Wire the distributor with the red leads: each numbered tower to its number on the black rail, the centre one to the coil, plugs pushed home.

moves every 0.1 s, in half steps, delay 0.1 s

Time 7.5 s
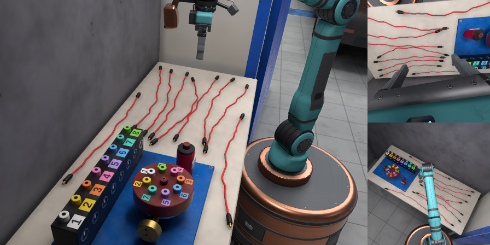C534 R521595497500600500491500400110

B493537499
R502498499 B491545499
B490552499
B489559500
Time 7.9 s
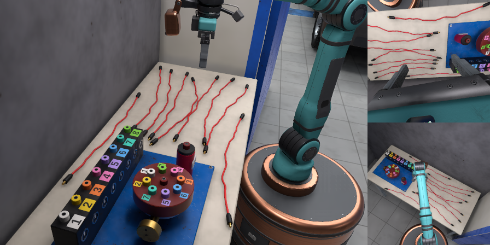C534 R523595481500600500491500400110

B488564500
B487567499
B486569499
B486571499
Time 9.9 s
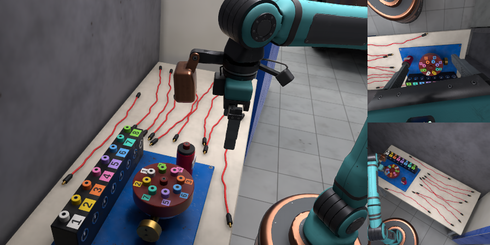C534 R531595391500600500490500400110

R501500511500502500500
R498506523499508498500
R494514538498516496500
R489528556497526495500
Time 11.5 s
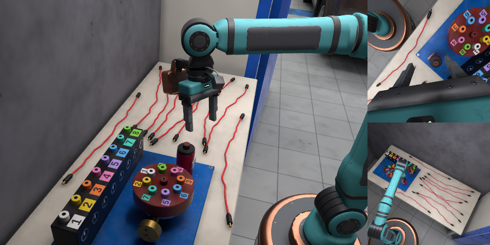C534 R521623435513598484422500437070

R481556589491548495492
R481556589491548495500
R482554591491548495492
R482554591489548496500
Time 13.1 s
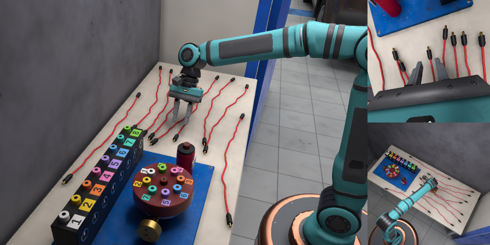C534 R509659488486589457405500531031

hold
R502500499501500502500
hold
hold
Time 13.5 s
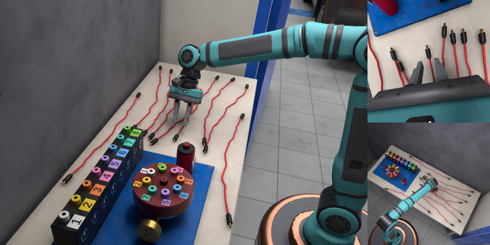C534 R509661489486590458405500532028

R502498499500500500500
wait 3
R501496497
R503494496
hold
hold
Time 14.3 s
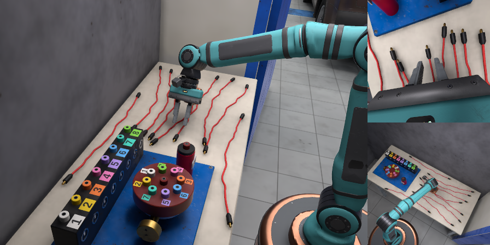C534 R509660489486589458405500532028

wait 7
R500500496
R498506492500500500497
R496518482
R491528473
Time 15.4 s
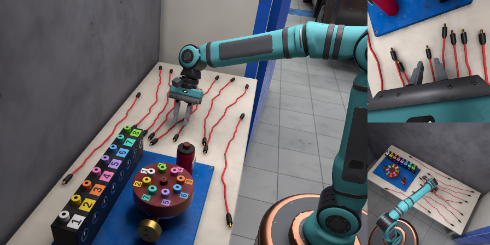C534 R509661488486589458405500532025

R490538465498500501500
R490542465
R492540475
R497532484
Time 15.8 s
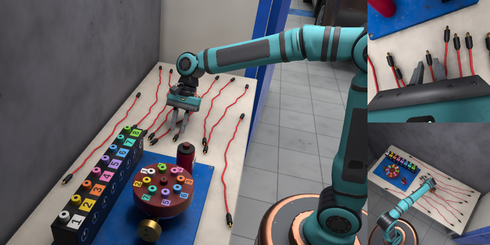C534 R507667484486589457405500532025

R498518492
R500510496
hold
R502500499
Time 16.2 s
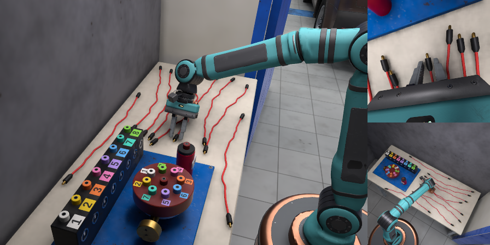C534 R506671482486589457405500532025

hold
R502498499500500500475
hold
hold
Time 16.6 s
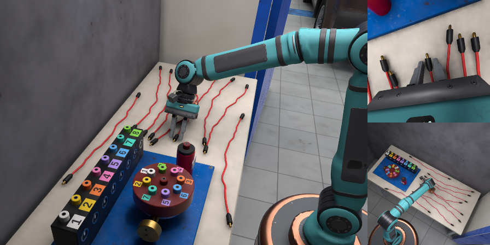C534 R506671482486589457405500532015

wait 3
R502494499
R501490497503500501500
R500478491508498498500
R498462483513494496500
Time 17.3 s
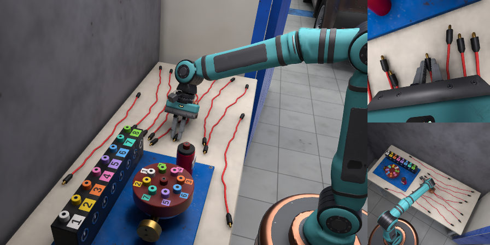C534 R506671482486589457405500532014

R495446467523490493500
R491436453531486492500
R488432437538482491500
R486434429542480491500
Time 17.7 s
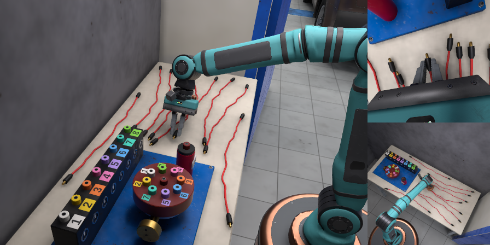C534 R505664477490594467404500528014

R485438423544480490500
R484442421545480492500
R484448421545480492500
R484450421544480494500
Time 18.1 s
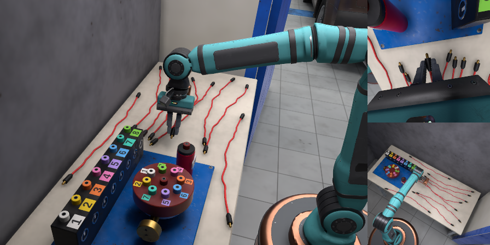C534 R503654465498600491401500516014

R485452418545480496500
R485454418546480498500
R485456418546480498500
R484458421545480501500
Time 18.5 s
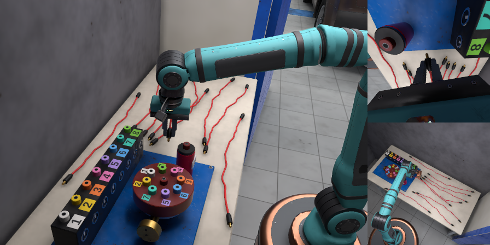C534 R500646452501598517400500505014

R484458421545480501500
R484458421546480503500
R484462421546480504500
R484464421545480505500
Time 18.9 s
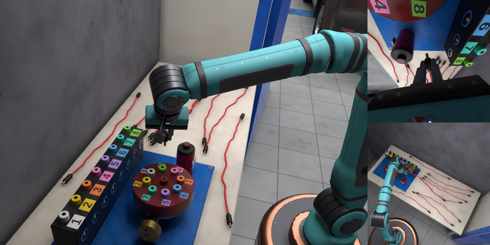C534 R497639438497590543400500493014

R484464421546480507500
R485464423544480508500
R485468423545480510500
R485474423545480510500
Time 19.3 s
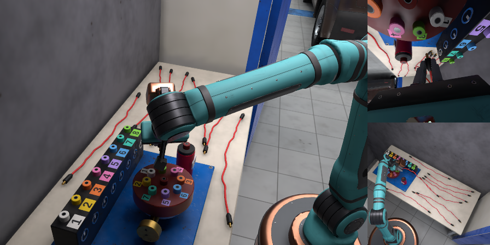C534 R494633425488576564402500481014

R486480425544482512500
R488488428539482512500
R489500441532486511500
R493508457524488508500
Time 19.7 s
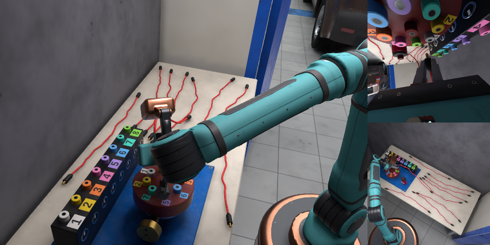C534 R491630412476556579404500471014

R495508476516492506500
R498506487
R501502497
hold
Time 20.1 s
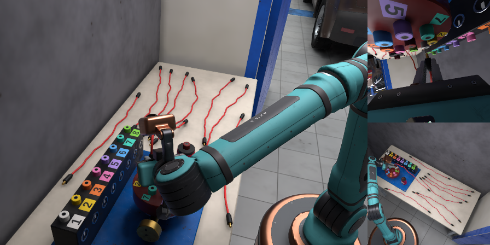C534 R490631406469546583406500465014

hold
hold
hold
hold
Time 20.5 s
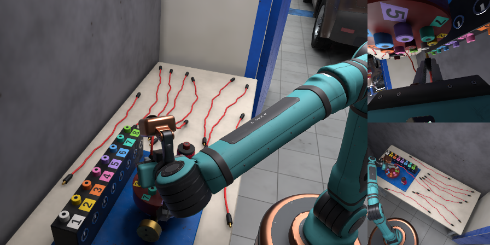C534 R490631406469546583406500465014

R503498505
hold
hold
hold
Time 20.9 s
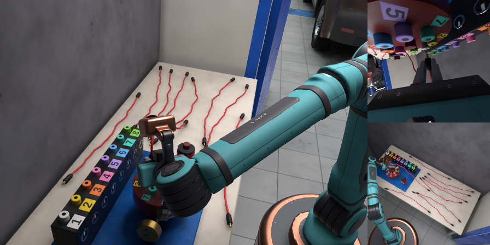C534 R490632406469546583406500465014

hold
R503500501
R503506501
R501514502
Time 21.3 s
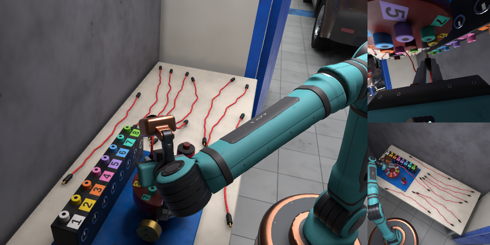C534 R490632406469546583406500465014

R501522502
R502524504
R502524504
R502524504495500498500
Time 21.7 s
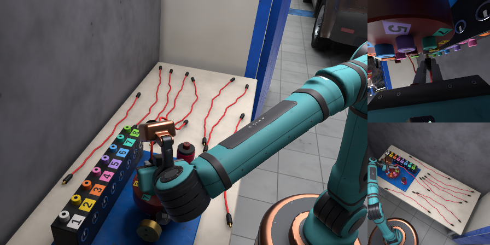C534 R490635406469545583406500465014

R501530506
R502528508491502495500
R500530509
hold
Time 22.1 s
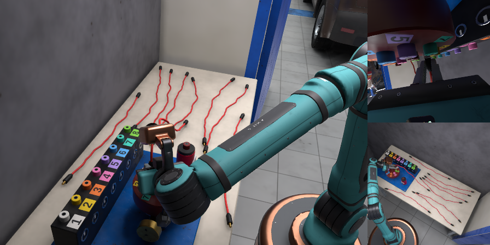C534 R490637406469546583406499465014

hold
hold
R502510504499500498500
R503498501502500499500
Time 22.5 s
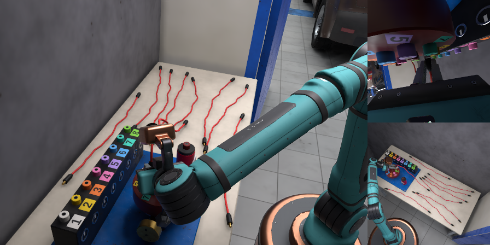C534 R490637406469546583406499465014

R503496501503500501500
hold
hold
hold
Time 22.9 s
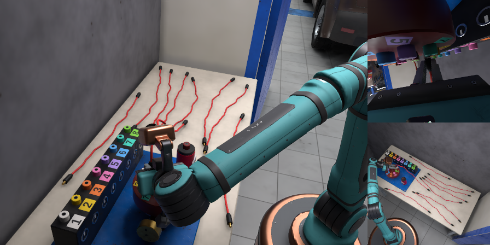C534 R490637406469545584406500465014

hold
hold
hold
hold
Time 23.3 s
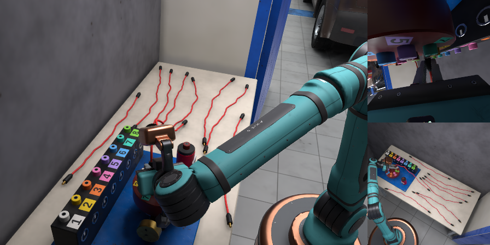C534 R490637406469545584406500465014

hold
hold
hold
hold
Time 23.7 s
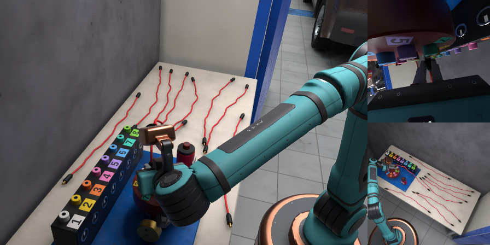C534 R490637406469545584406500465014

hold
hold
R503496501500500500510
R503496501500500500507
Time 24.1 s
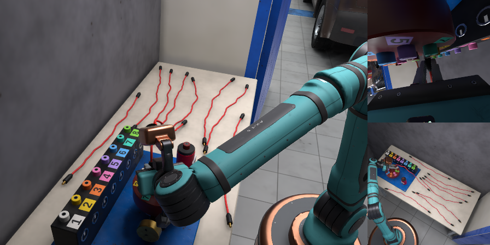C534 R490637406469545584406500465014

hold
hold
R503496501
R504496498
R509492491
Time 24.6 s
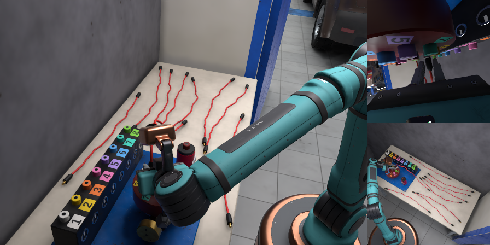C534 R490637406469545584406500465021

R520486482500502500500
R538478477497506499500
R558472483495508498500
R575470508490512498500
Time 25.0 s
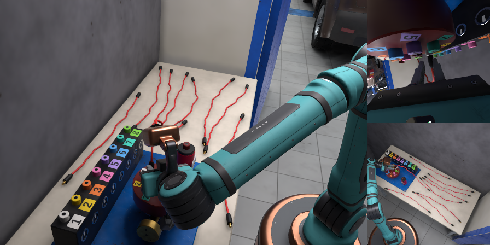C534 R493635403471546584406500467021

R587472543488514497500
R585478575485518496500
R579484600484518494500
R568488614484518494500
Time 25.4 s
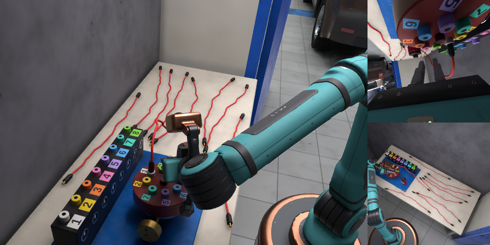C534 R507631410478552583403499475021

R559490623482518495500
R552492626481520498503
R544494630481520498500
R536496631481520498500
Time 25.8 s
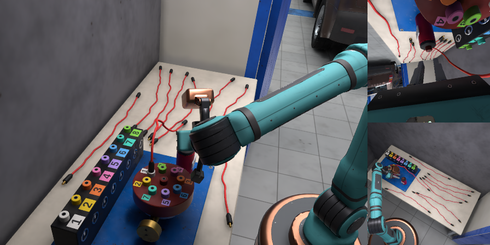C534 R516630430488561578401500485024

R529496635481522498500
R523498635479522499500
R516500634480524501500
R509504635480524501503
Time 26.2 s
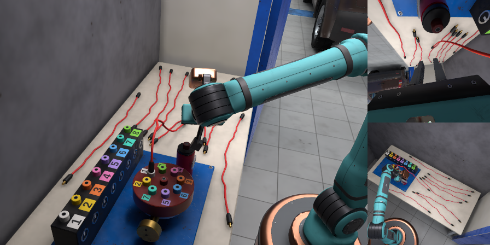C534 R521630453498570572400500498024

R502508634483526502500
R493514634483526502500
R487522630484528503500
R481534627486528502500
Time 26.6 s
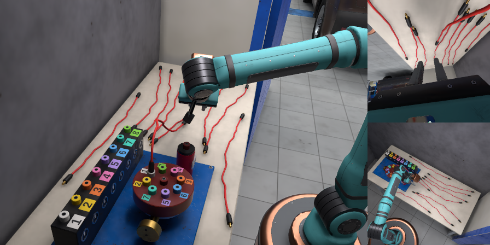C534 R521632475508577563401500513027

R474548621490528503500
R470564610492526502500
R472578598496524502500
R478584579498518501500
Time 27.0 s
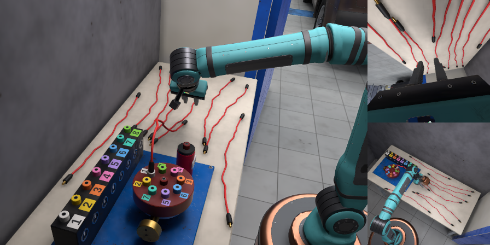C534 R517641495517582555404500528027

R486584562500514500500
R492574544
R499560529501504502500
R502542517
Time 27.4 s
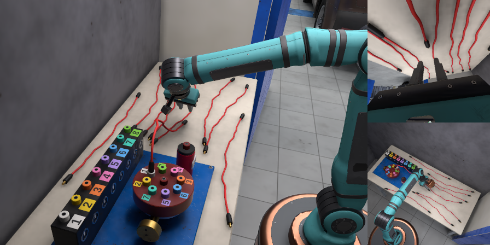C534 R514655505521582553407501536027

R502522508501502502500
R502510504
hold
hold
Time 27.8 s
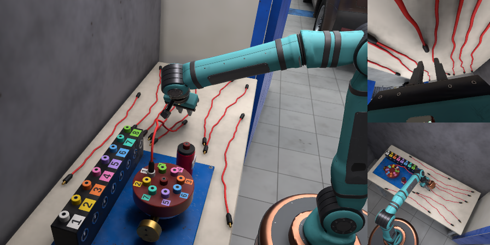C534 R514659507521582553407500537027

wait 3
R501496497
R500496496
hold
R501498497
hold
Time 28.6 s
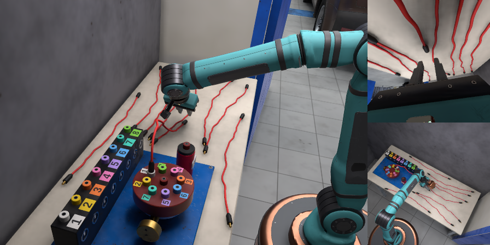C534 R514659507521582553407500537027

hold
R504502498502500499500
R504506498502498499496
R504520498504498498500
R504532498505498497500
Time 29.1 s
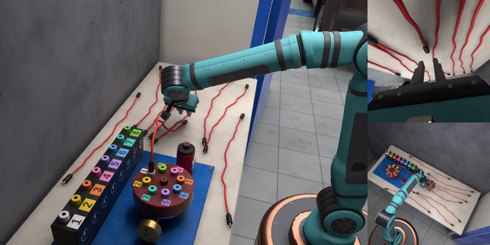C534 R514660506521582554407500536023

R504540498
R504542500
R504536500
R503528501
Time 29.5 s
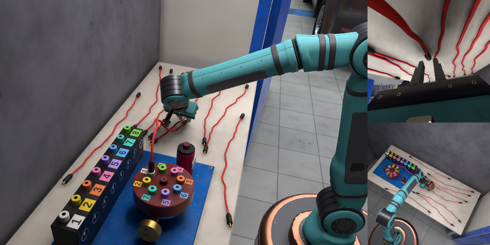C534 R515667506522580556407500536023

hold
R502506499
hold
R502500499500500500477
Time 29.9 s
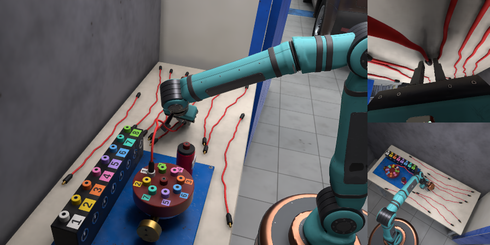C534 R515670506522580556407500536023

hold
hold
hold
hold
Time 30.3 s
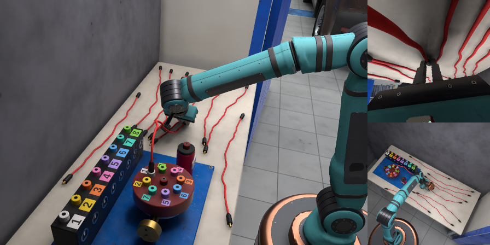C534 R515670506522580556407500536014

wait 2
R501496497
R500490496
R497478490496498502500
R493462481493496503500
R484444461486494507500
R474432441482492509500
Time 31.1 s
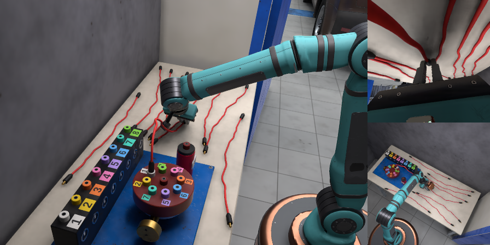C534 R514667505521581555406500535014

R466428419476490509500
R458428403473490509500
R453432394471488509500
R450438386470488508500
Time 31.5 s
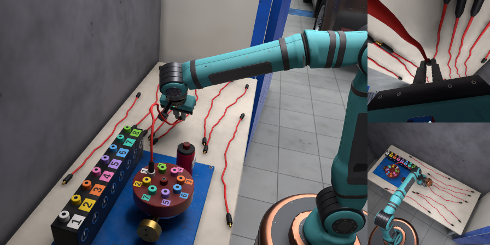C534 R509656493514588545405500530014

R448444383469488508500
R446448382469488508500
R445454380469488508500
R445456380468486507500
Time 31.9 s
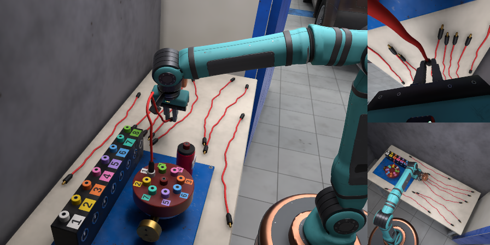C534 R500647474507595531403500524014

R445460380468486507500
R442460379465486506500
R442462379465488506500
R439464378465488506500
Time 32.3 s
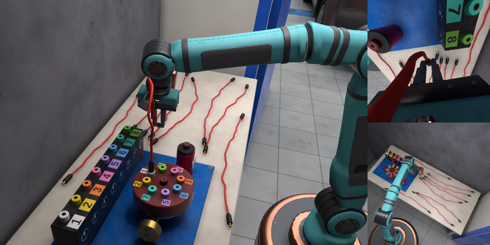C534 R490640454502599513401500516014

R440468380464486504500
R440470380464486504500
R438472379463486502500
R438472379463486502500
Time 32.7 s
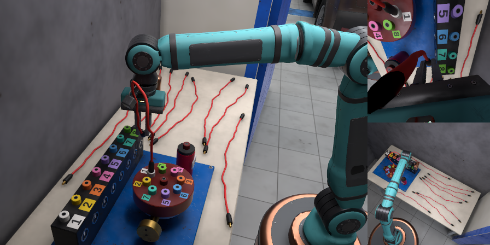C534 R480634434500600494400500508014

R436474380463486502500
R436476380461486501500
R435478383461484501500
R432482382460484499500
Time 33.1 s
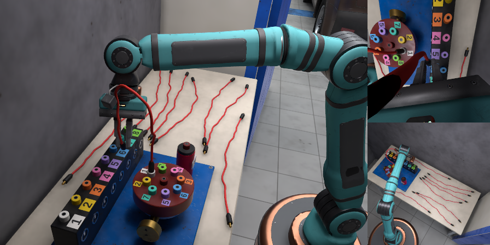C534 R470630414500596474400500500014

R432486382462484498500
R431490384461486497500
R434494385461484497500
R437500386462486496500
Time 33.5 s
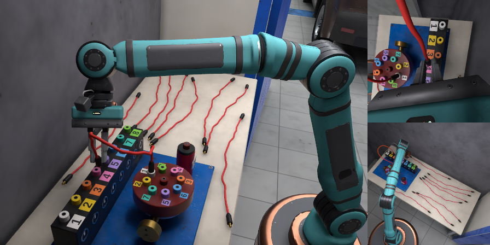C534 R458627394504588454400500490014

R446508393467486496500
R457516405473490495500
R473520424480492496500
R485520445488496497500
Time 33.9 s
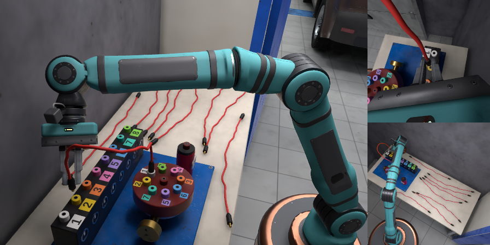C534 R448628376511578438402500482014

R493514468493498499500
R499508485
R502502495
hold
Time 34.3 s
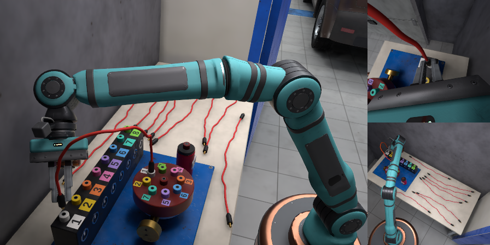C534 R446632368513574434402500480014

hold
hold
hold
hold
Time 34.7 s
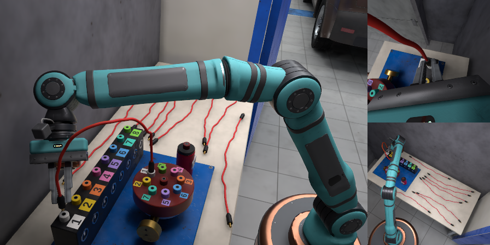C534 R446632368513574434402500480014

R503496505
hold
hold
hold
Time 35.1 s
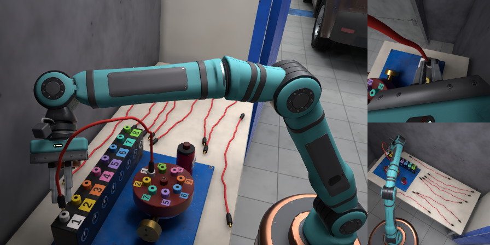C534 R446632368513574434402500480014

hold
R503500501
R503506501
R503514501
R503520501498500501500
R503522501
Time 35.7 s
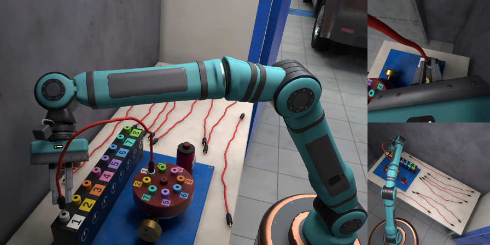C534 R446633368513574434402500480014

R503522501
R503520501503500501500
R502524499504500500500
R504526498506500499500
